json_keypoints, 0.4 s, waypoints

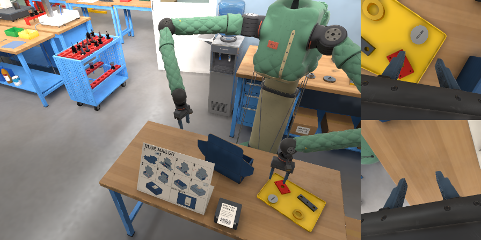R 721 -313 228, 0 16 -99, 100 0 0, 58. L 692 295 119, 32 5 -95, 21 -98 2, 61. Base. Camera 1587 369 1212, -58 -48 -65, -61 79 -4
{"right": {"points": [721.0, -331.6, 346.6, 681.5, -312.6, 228.2, 760.0, -312.6, 228.0]}, "left": {"points": [654.1, 289.4, 232.2, 700.8, 255.6, 119.4, 683.4, 334.9, 117.7]}, "base": [0.0, 0.0, 0.000]}

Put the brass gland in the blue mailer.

{"right": {"points": [720.8, -331.2, 346.9, 681.3, -312.2, 228.5, 759.7, -312.1, 228.3]}, "left": {"points": [721.1, 419.1, 232.5, 757.4, 384.0, 114.6, 724.1, 467.8, 113.9]}, "base": [0.0, 0.1, 0.000]}
